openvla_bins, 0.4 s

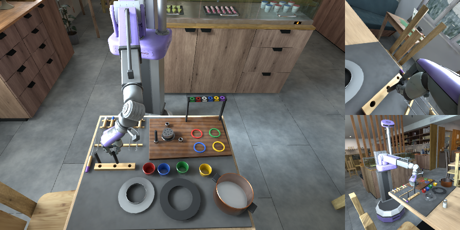R -247 159 820, -2 70 72, -95 21 -24, 0, tips 16 40 122, 16 63 122, 7 34 82, -8 29 70, -17 30 61. Base. Camera 841, 3 -69 -72

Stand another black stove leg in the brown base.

195 92 136 129 123 124 0 128 128 128 128 128 128 128 128 126 128 128 125 128 129 126 128 128 128
